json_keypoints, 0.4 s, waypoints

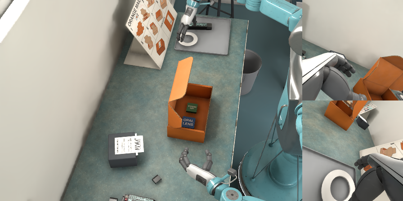R 624 -384 858, 0 0 -100, 38 93 0, 96, tips 15 -20 119, 21 114 120, 4 115 121. L 465 343 963, 16 -95 -26, -99 -17 0, 58, tips 15 -10 124, 22 -84 126, 5 -84 125. Base. Camera 429 959 2114, 18 -57 -80, -97 -24 -5
{"right": {"points": [623.5, -384.3, 978.1, 601.9, -437.7, 857.9, 645.9, -330.3, 858.3], "thumb": [15.0, -19.9, 118.8], "index": [21.4, 114.1, 119.5], "middle": [4.0, 114.8, 120.5]}, "left": {"points": [445.8, 457.2, 993.2, 426.6, 336.3, 962.4, 503.7, 349.2, 962.6], "thumb": [15.1, -10.4, 124.3], "index": [21.6, -83.7, 125.8], "middle": [4.6, -83.5, 125.3]}, "base": [0.0, 0.0, 0.000]}

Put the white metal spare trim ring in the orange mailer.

{"right": {"points": [622.4, -382.1, 933.3, 600.9, -435.6, 813.1, 644.9, -328.3, 813.4], "thumb": [15.0, -20.1, 118.7], "index": [21.4, 113.8, 120.1], "middle": [4.0, 115.1, 119.9]}, "left": {"points": [445.8, 457.2, 993.2, 426.3, 336.3, 962.4, 503.9, 349.3, 962.7], "thumb": [15.2, -10.1, 124.3], "index": [21.6, -83.8, 125.8]}, "base": [-0.1, 0.0, 0.000]}
